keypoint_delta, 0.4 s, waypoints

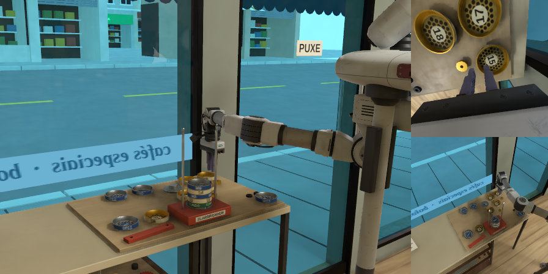R 34 514 1757, 0 100 -1, -58 1 81, 20. Base. Camera 583, 0 21 98, 100 -1 0

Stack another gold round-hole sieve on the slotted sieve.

R500533494499501500499501500 B500500500
